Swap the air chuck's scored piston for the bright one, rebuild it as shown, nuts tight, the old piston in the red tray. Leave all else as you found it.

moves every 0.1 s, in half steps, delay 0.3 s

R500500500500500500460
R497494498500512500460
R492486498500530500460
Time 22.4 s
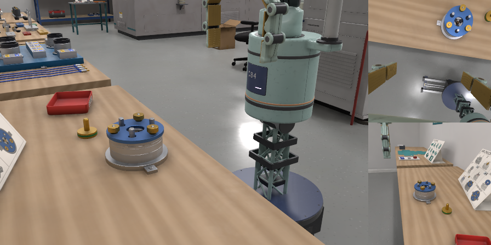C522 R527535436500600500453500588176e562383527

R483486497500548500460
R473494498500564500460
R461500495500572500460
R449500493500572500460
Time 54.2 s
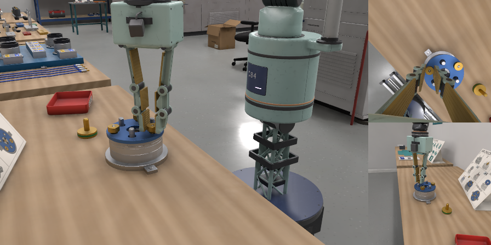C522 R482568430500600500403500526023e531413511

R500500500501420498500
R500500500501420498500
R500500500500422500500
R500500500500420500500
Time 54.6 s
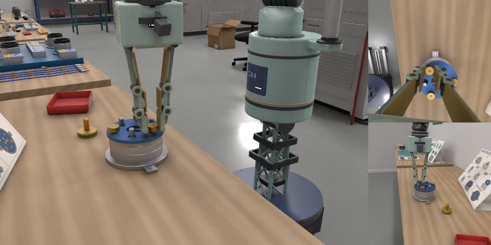C522 R482568430500600500406500465023e531413511

R500500500500420500500
R500500500500420500500
R500500500500420500500
R500500500500420500500
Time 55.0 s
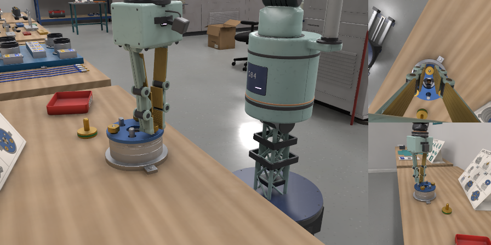C522 R482568430500600500444500417023e531413511

R500500500500420500500
R500500500500420500500
R500500500500430500510
R500500500500462500500
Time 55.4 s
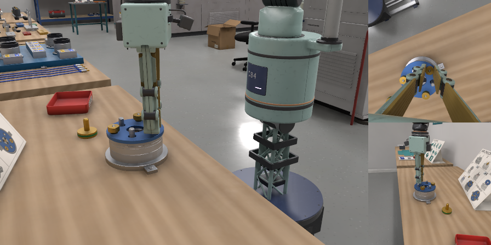C522 R482568430500600500503500400023e531413511

hold
hold
R498500499500512500500
R500500500500542500500
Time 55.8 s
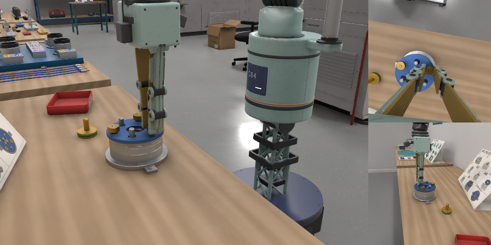C522 R482568430500600500549500413027e531413511

R500500500500570500500
R500500500500580500500
R500500500500580500500
R500500500500580500500
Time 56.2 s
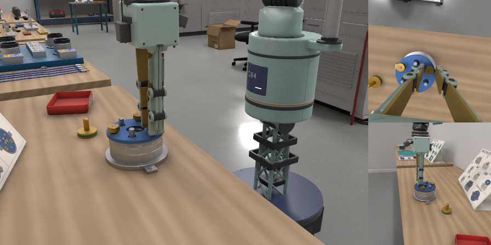C522 R482568430500600500536500407033e531413511

R500498500500580500500
R500500500500580500500
R500500500500580500500
R500500500500580500500
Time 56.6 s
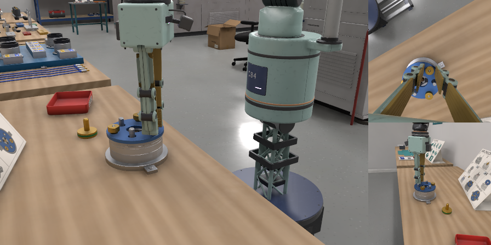C522 R482568430500600500475500403033e531413511

R500500500500580500500
R500500500500580500500
R500500500500578500500
R500500500500578500500
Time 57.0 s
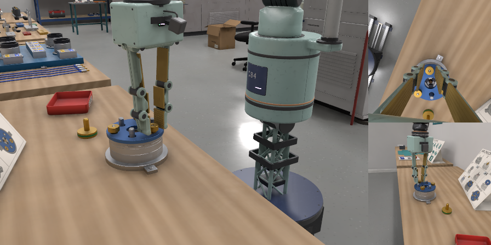C522 R482568430500600500429500430033e531413511

R500500500500580500500
R500500500500580500500
R500500500500580500500
R500500500500580500500
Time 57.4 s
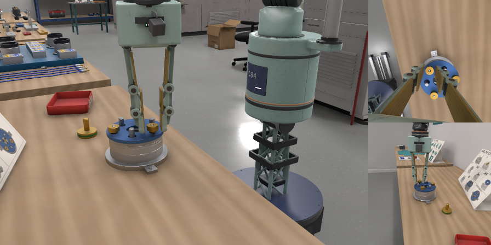C522 R482568430500600500400500491033e531413511

R500500500500580500500
R500500500500580500500
R500500500500580500500
R500500500500580500500
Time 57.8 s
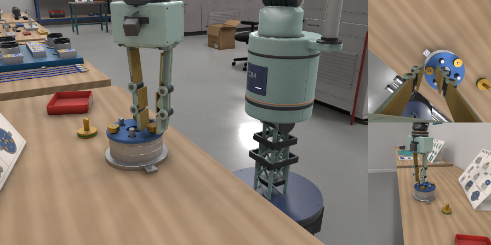C522 R482568430500600500414500551033e531413511

R500500500500580500500
R500500500500578500500
R500500500500580500500
R500500500500580500500
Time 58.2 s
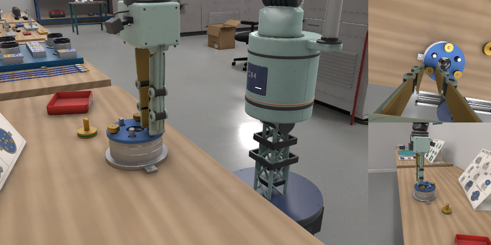C522 R482568430500600500460500592033e531413511

R500500500500580500500
R500500500500580500500
R500500500500580500500
R500500500500578500500
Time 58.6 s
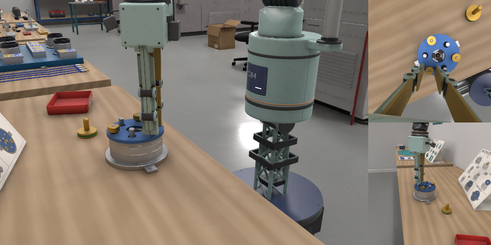C522 R482568430500600500520500598033e531413511

R500500500500578500500
R500500500500580500500
R500500500500580500500
R500500500500580500500
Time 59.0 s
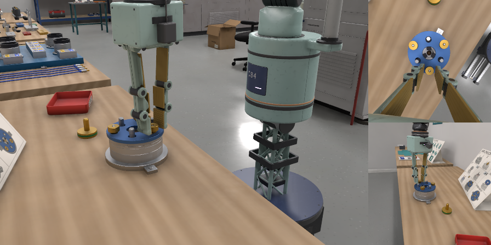C522 R482568430500600500573500568033e531413511

R500500500500564500500
R500500500500532500500
hold
hold
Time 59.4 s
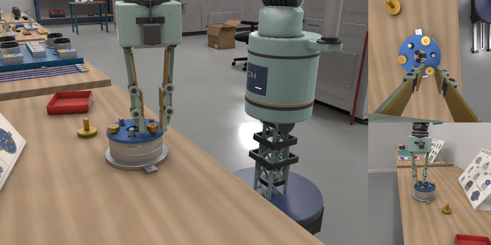C522 R482568430500600500599500513033e531413511

R500500500500498500483
hold
hold
hold
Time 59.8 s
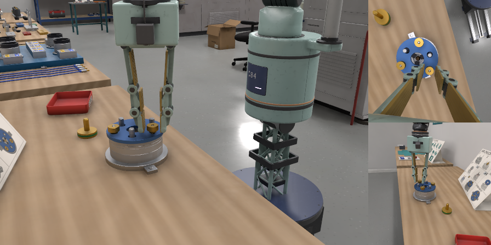C522 R482568430500600500600500498033e531413511

hold
hold
R500500500500500500492
hold
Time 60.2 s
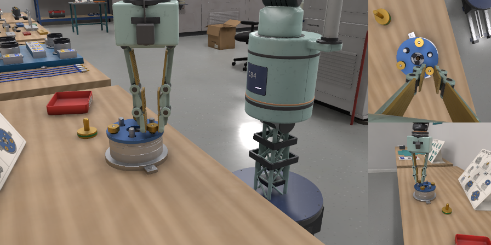C522 R482568430500600500600500499024e531413511

hold
R500500500500466500500
R500500500500432500500
R500498500500422500500
R500498500500422500500
R500498500500420500500
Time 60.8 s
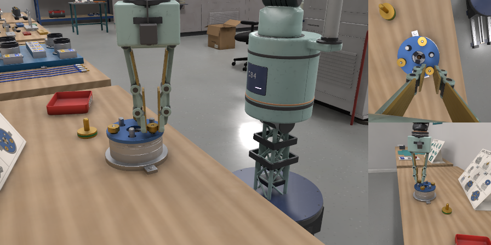C522 R482568430500600500600500509023e531413511

R500498500500420500500
R500498500500420500500
R500498500500420500500
R500498500500420500500
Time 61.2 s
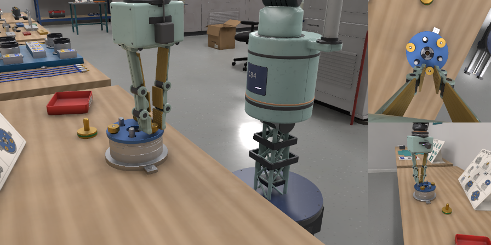C522 R482568430500600500571500571023e531413511

R500498500500420500500
R500498500500420500500
R500498500500420500500
R500498500500420500500
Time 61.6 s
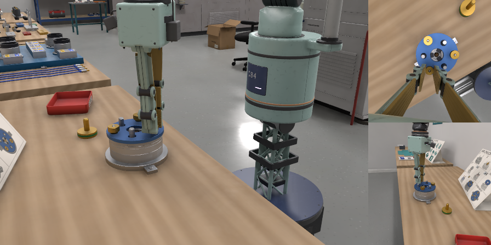C522 R482568430500600500516500599023e531413511

R500498500500420500500
R500496500500420500500
R500496500500420500500
R500496500500420500500
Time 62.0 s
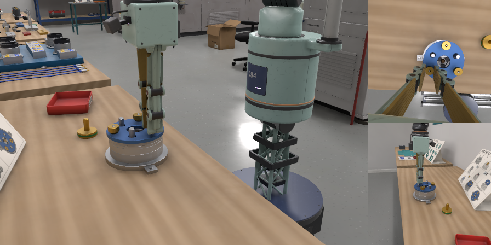C522 R482568430500600500456500590023e531413511

R500496500500420500500
R500496500500420500500
R500496500500420500500
R500496500500420500500
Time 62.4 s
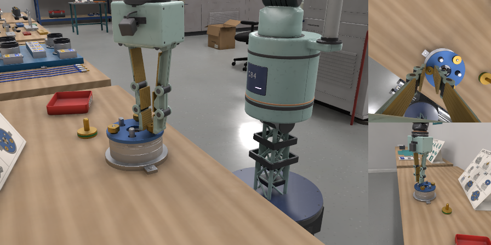C522 R482568430500600500412500547023e531413511

R500496500500420500500
R500496500500420500500
R500496500500422500500
R500496500500420500500
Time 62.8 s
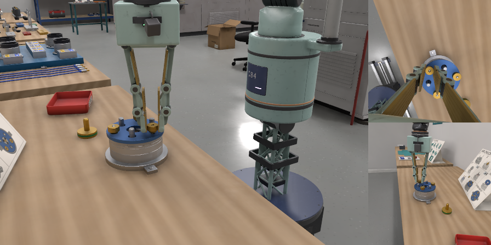C522 R482568430500600500401500487023e531413511

R500496500500420500500
R500494500500420500500
R500494500500420500500
R500494500500420500500
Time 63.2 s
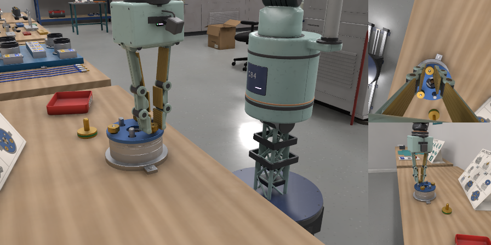C522 R482568430500600500426500432023e531413511

R500494500500420500500
R500500500500420500500
R500502500500420500500
R500500500500422500500
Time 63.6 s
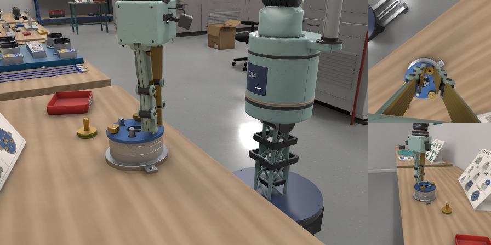C522 R482567430500600500480500402023e531412511

R499498502500430500500
R500500500500462500500
R500500500500490500500
hold
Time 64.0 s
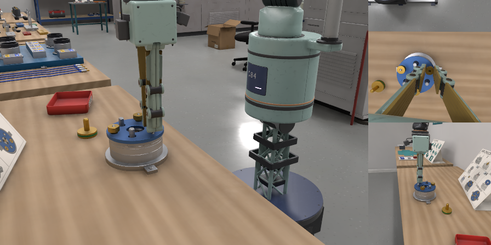C522 R482567430500600500539500408023e531412511

hold
R500488500500520500500
R500474500500542500500
R501462503500560500500
R499462506500570500500
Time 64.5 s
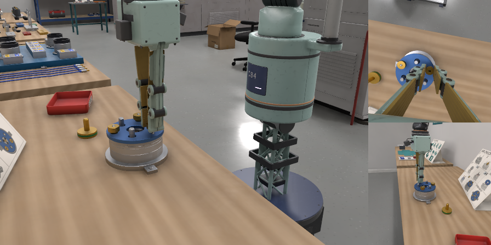C522 R482567430500600500549500413023e531412511

R496476519500574500500
R494490534501576498500
R493502554501576498500
R491500569501576498500
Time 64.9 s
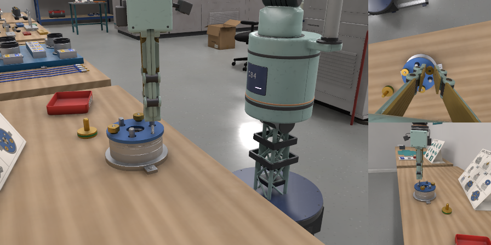C522 R482561430500600499508500400023e532408514

R490498580500576500500
R487500588503576499500
R489504589504574498500
R489514584504576498500
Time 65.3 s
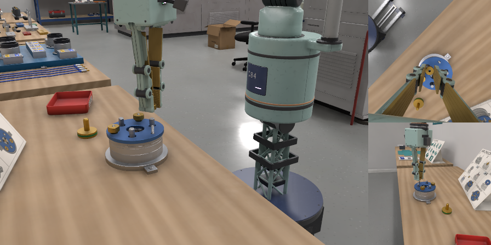C522 R481560441500600499451499413023e531402520

R489542573504576498500
R490570559504576500500
R494584538504576500500
R497578521502574501500
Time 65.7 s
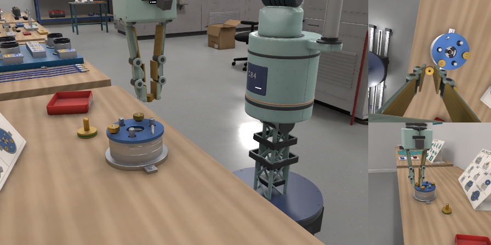C522 R478561460500600498411499455023e529395530

R498566511502574501500
R501554503502568501500
R501534498499546502500
R500520500499522502500
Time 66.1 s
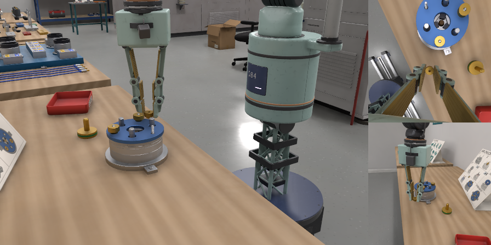C522 R477575469501600500400501505023e522401528

R500506500
hold
R500502500
hold
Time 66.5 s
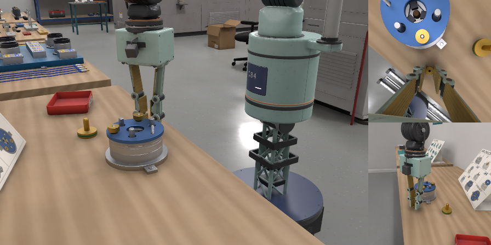C522 R477586470500600500412500547023e520406524

R500502500500500500512
hold
hold
hold
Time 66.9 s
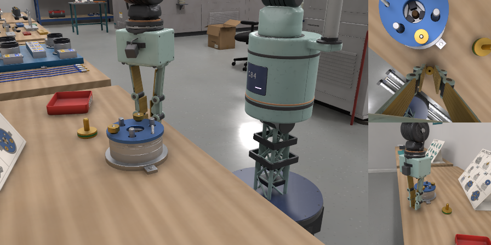C522 R477586470500600500412500547023e520406524

hold
hold
R500486500500522500500
R500468500500544500500
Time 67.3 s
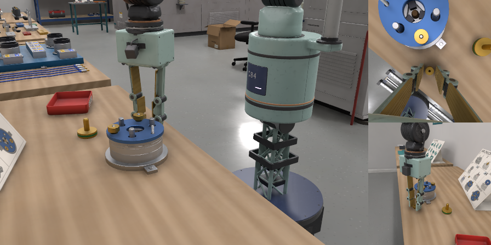C522 R477587470500600500412500547035e520406524

R500442500500562500500
R499424497500574500500
R498414492500578500500
R497416482500578500500
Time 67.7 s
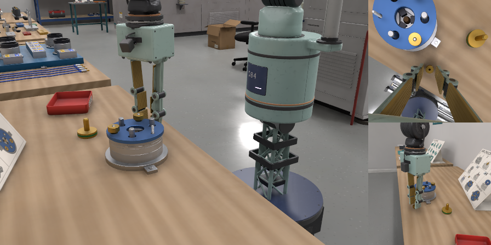C522 R477583470500600500421500561035e521404526

R494440471501578498500
R494468464501576498500
R491490453501576498500
R491498448501576498500
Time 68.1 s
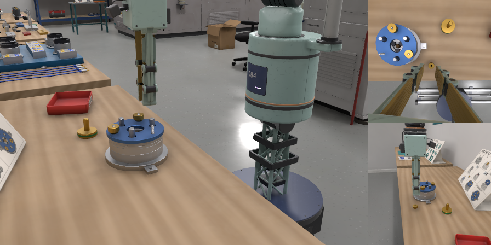C522 R476564467499600499475501597035e527394532

R490504447500576500500
R491504453499576502500
R493500461497578501500
R494502471497578501500
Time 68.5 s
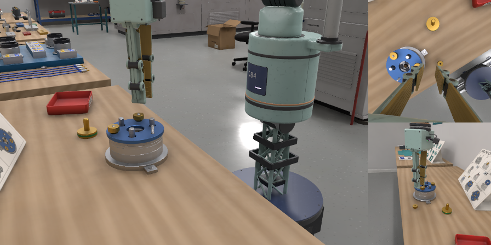C522 R474561457500600501534499594035e527397529

R497508482497578501500
R499516490499578502500
R499530497499578502500
R501536498497576501500
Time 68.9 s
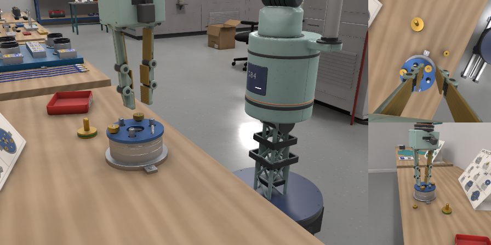C522 R473561449500600501581499558035e526402524

R500528500497560501500
R500516500500540500500
R500508500500522500500
R500504500500508500481
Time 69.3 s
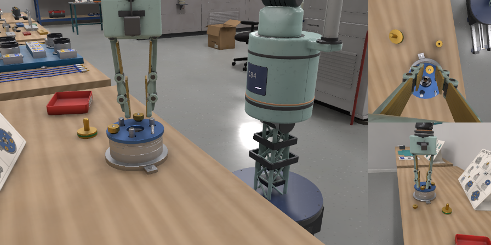C522 R473567449500600500600500510035e525406521

hold
hold
hold
hold
